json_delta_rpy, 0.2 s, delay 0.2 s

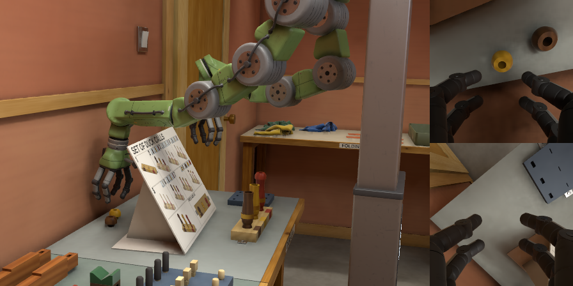R 489 -306 1019, 0 0 -100, -87 50 0, 46, tips 18 -31 147, 18 31 147, -18 31 146, -18 -31 147. L 646 63 891, 17 -3 -99, 17 98 0, 48, tips 18 32 146, 18 -32 146, -18 -32 147, -18 32 147. Base. Camera -178 1417 1301, 34 -93 -15, -94 -35 3

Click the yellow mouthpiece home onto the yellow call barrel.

{"left": {"position": {"x": 0.1, "y": -0.1, "z": -1.2}, "grip": 0.39}}
